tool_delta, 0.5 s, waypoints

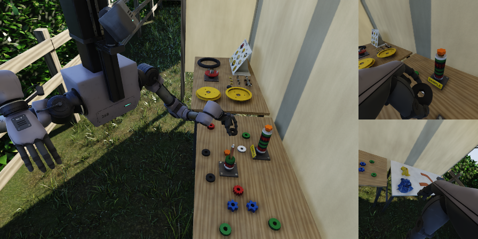R -398 474 443, 0 100 0, 70 0 -71, 96, tips 15 -12 123, 26 105 124, 5 106 125, -16 106 122, -40 102 103. L 309 815 931, 35 89 -29, -57 -4 -82, 33, tips 14 -12 124, 23 -76 126, 5 -45 62, -12 -43 55, -28 -40 51. Base. Camera 1867, 0 62 79, 100 0 0

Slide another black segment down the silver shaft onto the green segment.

R500500500500500500500 L536582516492499515485t503481497i498518496r500501501l500500500 B500500500
